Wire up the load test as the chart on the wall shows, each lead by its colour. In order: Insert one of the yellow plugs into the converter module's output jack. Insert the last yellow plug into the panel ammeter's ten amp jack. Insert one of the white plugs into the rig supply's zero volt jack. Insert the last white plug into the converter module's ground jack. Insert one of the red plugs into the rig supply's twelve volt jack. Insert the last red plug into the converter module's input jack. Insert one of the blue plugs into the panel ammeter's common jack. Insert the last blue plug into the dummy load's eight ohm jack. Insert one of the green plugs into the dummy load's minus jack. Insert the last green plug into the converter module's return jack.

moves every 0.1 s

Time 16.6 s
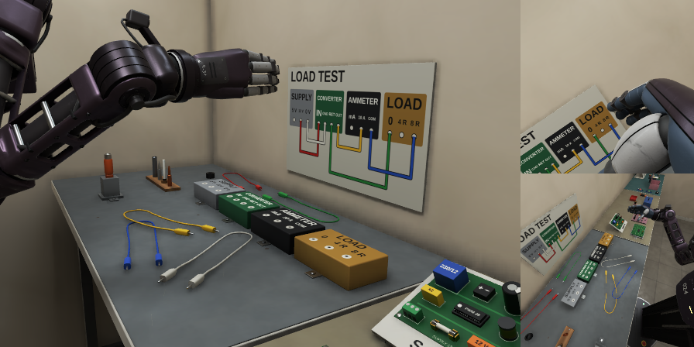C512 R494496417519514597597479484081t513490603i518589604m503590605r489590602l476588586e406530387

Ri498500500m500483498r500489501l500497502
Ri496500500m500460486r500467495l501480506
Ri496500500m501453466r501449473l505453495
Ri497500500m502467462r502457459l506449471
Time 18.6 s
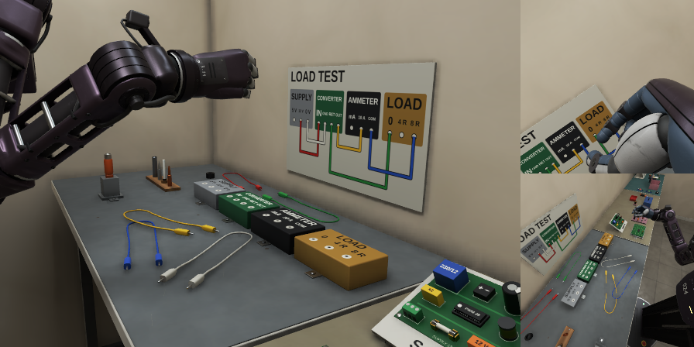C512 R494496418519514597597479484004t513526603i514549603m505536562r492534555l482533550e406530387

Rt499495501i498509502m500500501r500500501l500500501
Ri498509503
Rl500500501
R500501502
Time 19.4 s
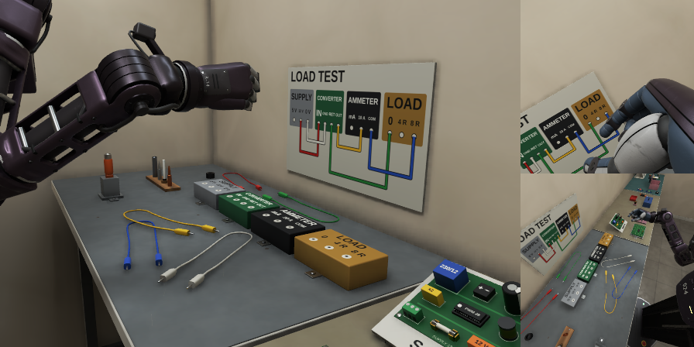C512 R494503422518525595597479487013t512521605i513557606m505536562r492534556l482533550e405530388

R499550533477496502500e497506508
R495559538472494501500e496506508
R489566542468491500500e494507510
R483570544464487498500e494507512
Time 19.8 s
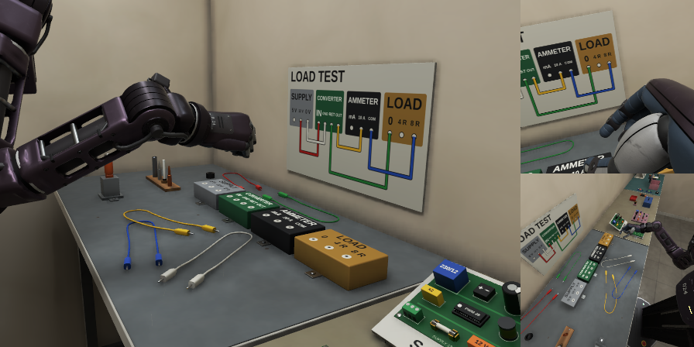C512 R492525435510556583598478503013t512521605i513557606m505536562r492534556l482533550e404533392

R477569545462485496500e493507513
R471565544462482494500e492507513
R467559542462480492500e491507514
R465550539463477489500e491507515
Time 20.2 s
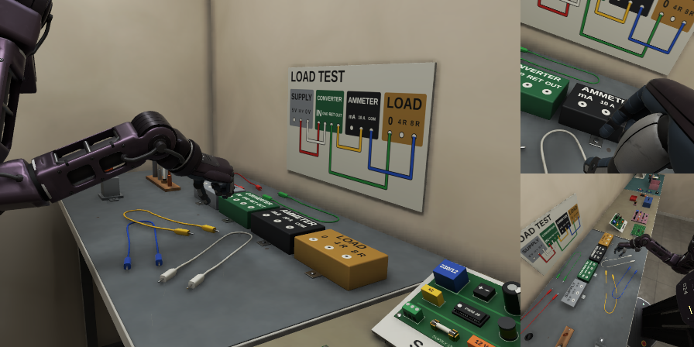C512 R479556453501592539589481542013t512521605i513557606m505536562r492534556l482533550e400536398

R464541537465476486500e490507515
R465530535467476485500e490506515
R466520533470477483500e490505515
R470510530475479483500e490504513
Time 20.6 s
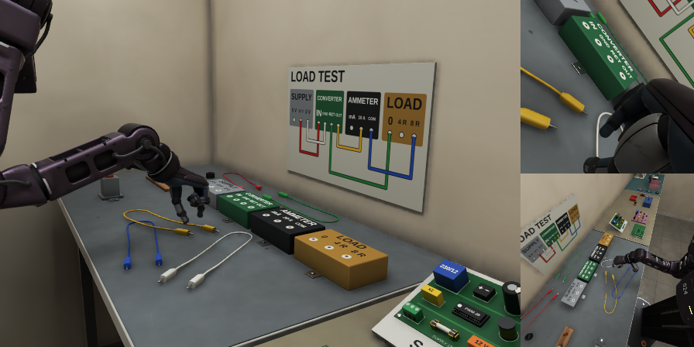C512 R467567464514599502569488571013t512521605i513557606m505536562r492534556l482533550e395539404

R473503528478480483500e491504512
R478497524482483485500e492503511
R481494521485486486500
R485493516489489489500
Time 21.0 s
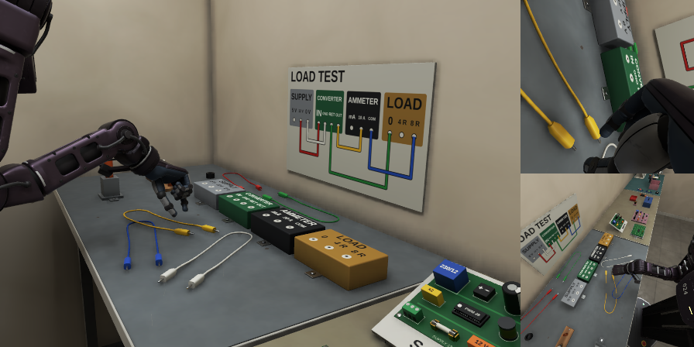C512 R457566474540590482546497589013t512521605i513557606m505536562r492534556l482533550e391540409

R489493512492492491500
R493495508495495494500
hold
hold
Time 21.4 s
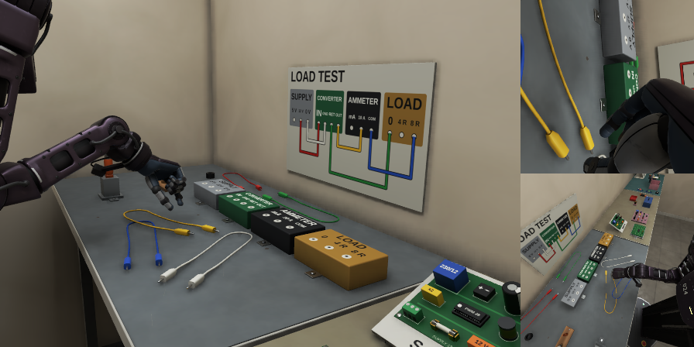C512 R455564476547586479541500591013t512521605i513557606m505536562r492534556l482533550e390540410

R500500501
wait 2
R502510502e508500494
R504521503499499500500e515499489
R505529503e518498488
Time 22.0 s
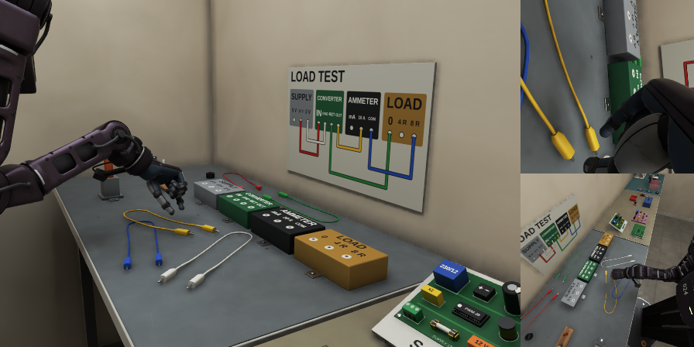C512 R456568476547586479540500592013t512521605i513557606m505536562r492534556l482533550e393540408

R504529502e516498490
R503525502e510499494
R502519502
R500513502
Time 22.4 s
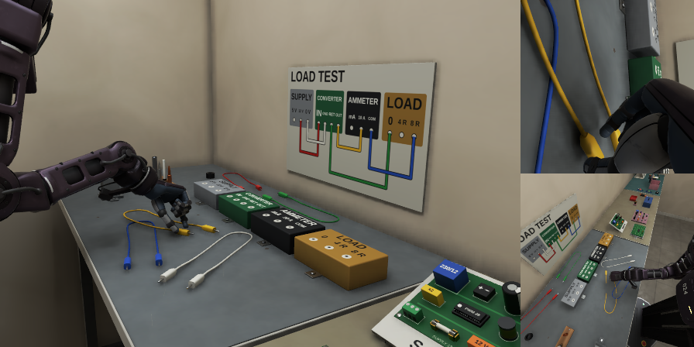C512 R458578477547586479540500592013t512521605i513557606m505536562r492534556l482533550e397540406

R499508501
R500504500
R500504500
Rt501506500i501494500
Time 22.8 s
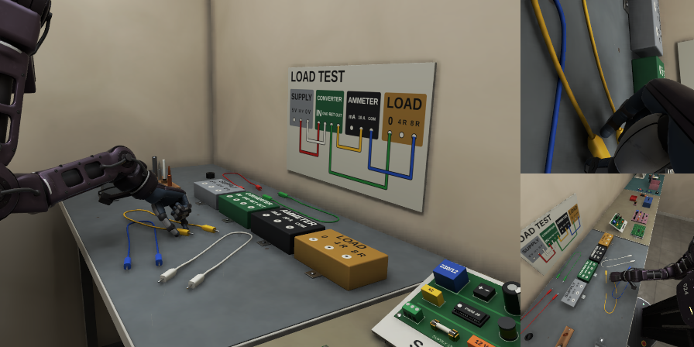C512 R458579477548586480540500592013t512521605i512557606m505536562r492534556l482533550e397540406

hold
Rt501506500i501493500
Rt501506500i501492500
Ri501491499
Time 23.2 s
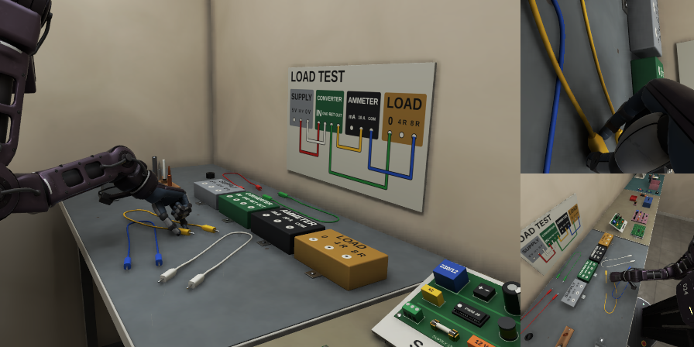C512 R458579478548585480540499592006t512527605i512554607m505536562r492534556l482533550e397540406

Rt500505500i501489499
Rt500506500i502488498
Rt500503500
Rt501507497i502486496m500500499r500500499l500500499
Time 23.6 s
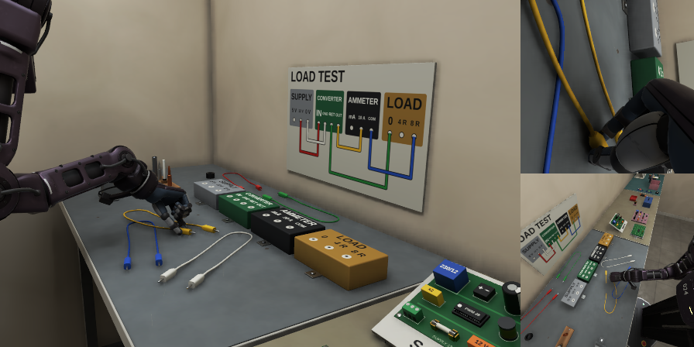C512 R458579478548585480540499592001t512530605i513552607m505536562r492534556l482533550e397540406

Rt502513495i503481494m500500497r500500498l501500498
Rt503517493i504478491r500500497
Ri504477491m500500497l501500498
Rt502516494i504476491m500500497r500500498l501500498
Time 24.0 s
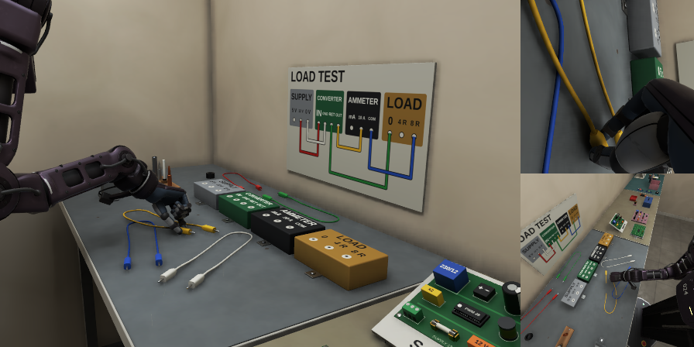C512 R458579478548585480540499592000t512532604i513551607m505536560r492533553l482533548e397540406

Rr500500498
Rm500500497r500500498l500500498
hold
R499498499m500500497r500500498l500500498
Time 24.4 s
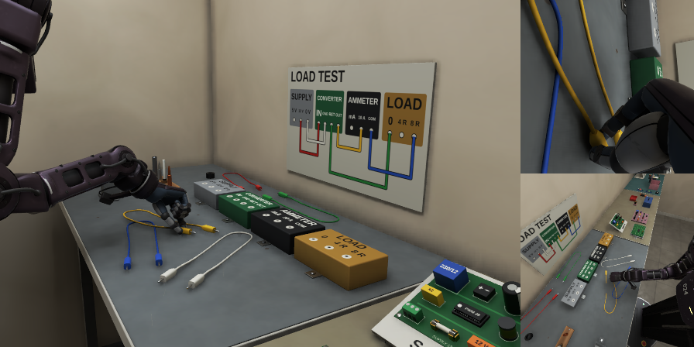C512 R458579478548585480540499592000t512532604i514551607m505537556r492533551l483533546e397540406

R500485499
R506470501501501505500
R511459504504503511500t503512496i501482494m500501498r500501498l500501498
R515460505507505516500t504511497i501484495
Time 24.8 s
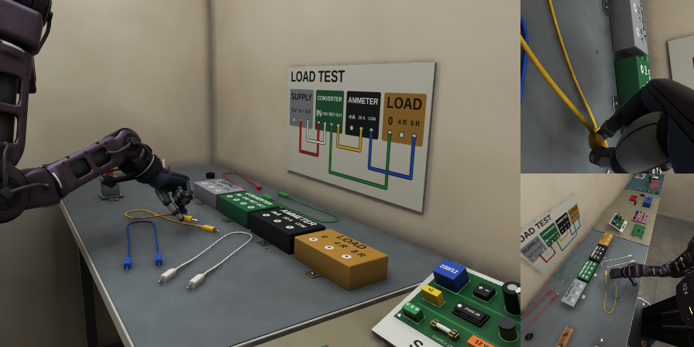C512 R460569478541589481542500591000t511531605i515550607m505537554r492533549l482533544e402540407

R517466506508505517500t504510497i500486495m500501499l500501499
R519473507509505517500i501488496r499501500l500501500e551494500
R519478506509505516500m500500501e564483485
R520482504509505517500t501513496r500502500e561477482
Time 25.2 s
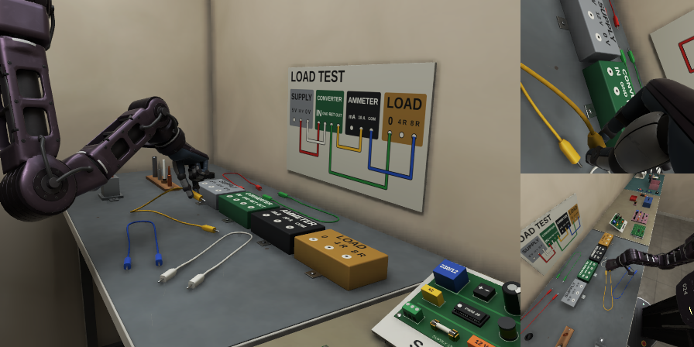C512 R466557480518598490548500588002t514529605i513549607m505538553r491535548l482535543e421538408

R520485505509505517500t501515495i502487496e548477487
R519487507510506517500t501512497i502489497e538478490
R519489507511506516500e533478489
R520491506511505516500i502487496m500500501e529478489
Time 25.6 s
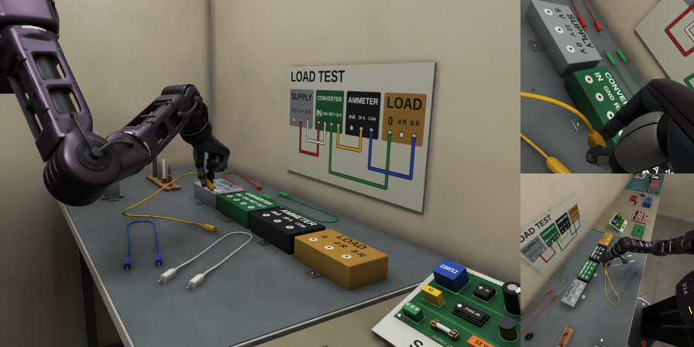C512 R473553482497600501554501584001t514530605i513550607m505538553r492536548l482535543e439529403

R521494505511505516500e525478490
R521495506512506516500e520482493
R520497506512506516500
R520498506513506515500
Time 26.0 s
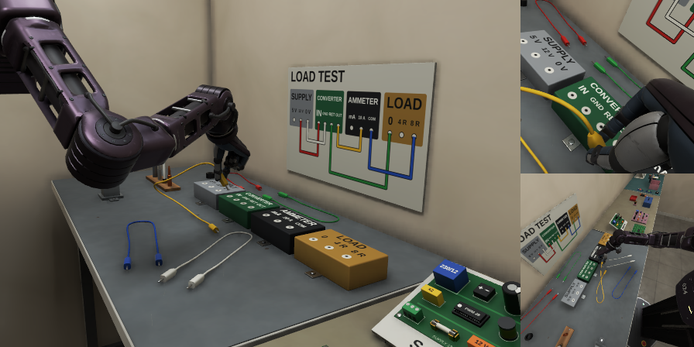C512 R482550485473594520561501580001t514529606i513549607m505538554r492536548l482535543e447522401

R519499506513505514500
R519502505513505514500
R518504505513505514500
R517505505513506514500
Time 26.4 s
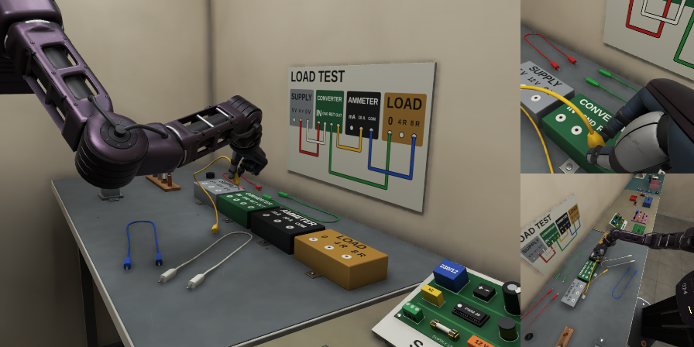C512 R488550488458584536565500576001t514529606i513549607m505538554r492536548l482535543e448524405

R516507505513506514500t500512496i502488497
R516510504513506513500
R514513504514506513500
R512515504513505512500
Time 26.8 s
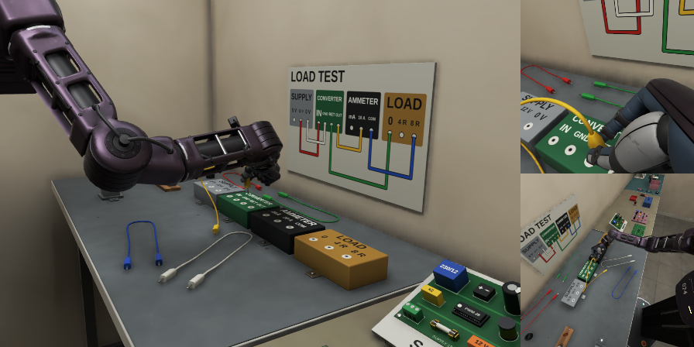C512 R496553490446563556572500570001t513529605i513549607m505538554r492536548l482535543e448527412

R508518503510504509500
R504516502506503506500t501514495i502486496m500500499
Rt501516494i502485495
R499502500t501515495i502486496r499500499
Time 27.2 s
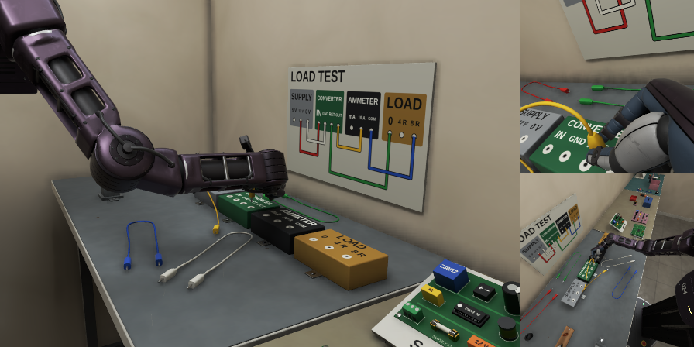C512 R498559491443551564575500567001t513529605i513549607m505538554r492536548l482535543e447529418

Rt501512496i502489497
hold
Rm500500501r500500501
hold
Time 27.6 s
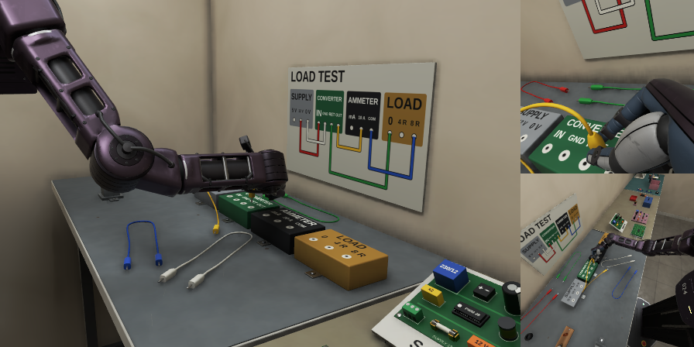C512 R498559491443552564575500567001t513529605i513549607m505538554r491536548l482535543e447529418

hold
R499499500
hold
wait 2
R498504500502500500500
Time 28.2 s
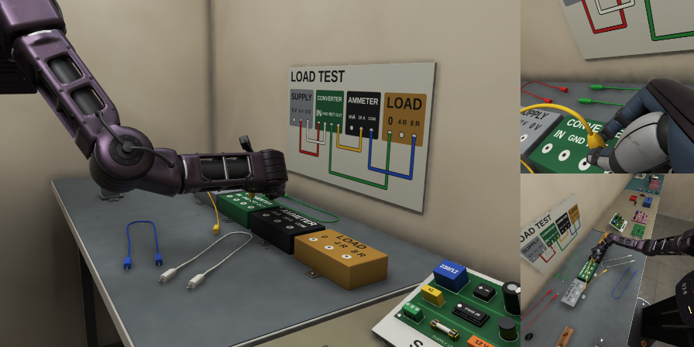C512 R498559491443552564575500567001t513529605i513549607m505538554r491536548l482535543e447529417

R497508500504500500500
R498508501504500500500
R499505501
R499505501
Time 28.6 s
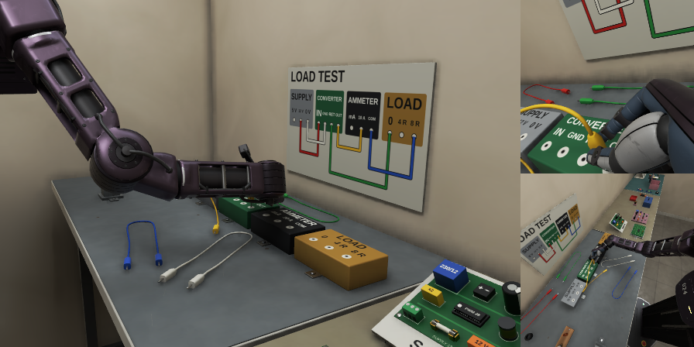C512 R497562491443549566575497566001t513529605i513549607m505538554r491536548l482535543e446530419

R499505500
R499504500
hold
Rt500514495i501487496
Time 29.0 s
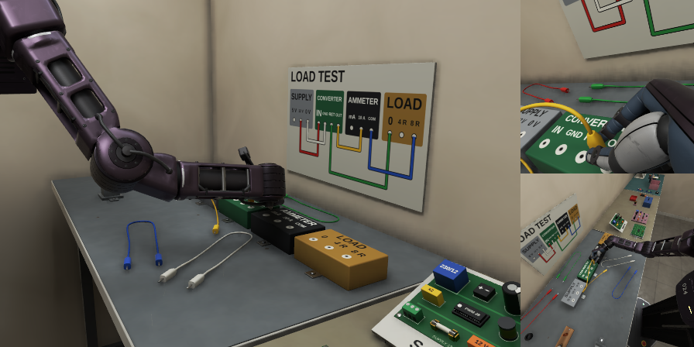C512 R498563491443549566575497566001t514529605i514549607m505538554r491536548l482535543e446530420

Rt500515495i502486495m500500499r500500499
Rt500517494i502484494
Rt500518493i503482493
Rt501519493i504480493m500500499l500500499
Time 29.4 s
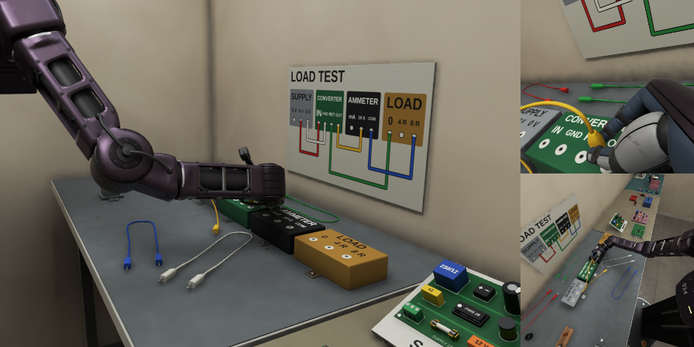C512 R498563491443549566575497566001t514530605i513549607m505538554r491536548l482535543e446530420

hold
Rt501522491i504477491
R499502501i505475490
R499503501
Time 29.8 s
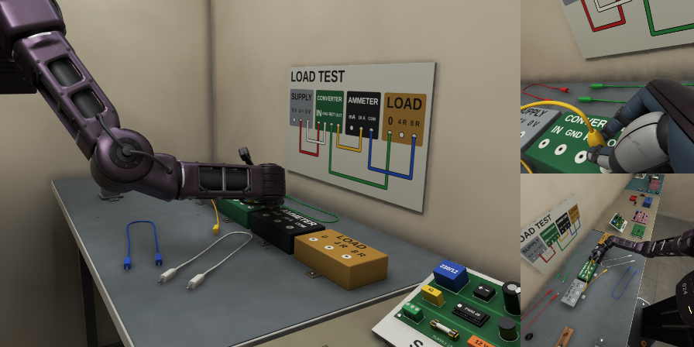C512 R498563491443549566575497566000t514531605i513549607m505538553r491536547l482535543e446530420

R498504501
R498506500t500522491
R498506500
R498506500
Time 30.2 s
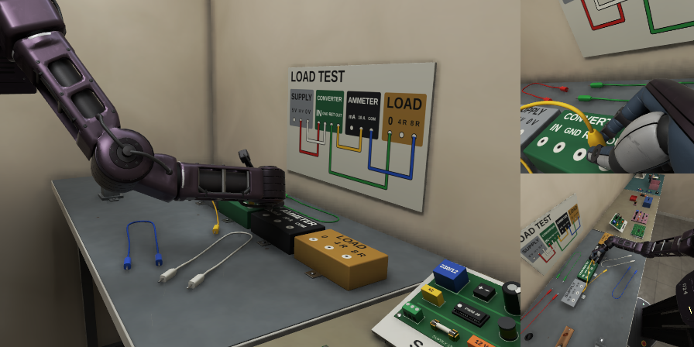C512 R498564491443549566575497566000t514531605i513549607m505538553r491536547l482535543e446530421

hold
R498504501
hold
hold
